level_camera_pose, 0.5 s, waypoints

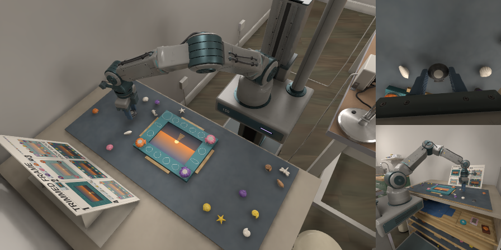R -276 808 646, -1 100 -1, 20 1 98, 42. Base. Camera 864, -3 82 58, 100 4 0
R431702412499600499520501598042 B500500500

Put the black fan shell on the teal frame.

R445693412499600499560501580032
